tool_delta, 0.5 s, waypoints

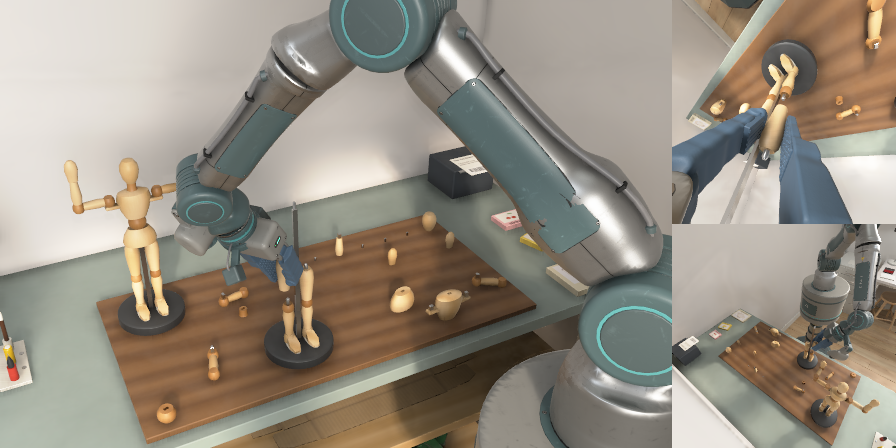R -94 669 972, 33 83 44, -87 9 49, 23. Camera 844, 0 51 86, 100 0 0

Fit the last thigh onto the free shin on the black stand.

R506498513500500500494
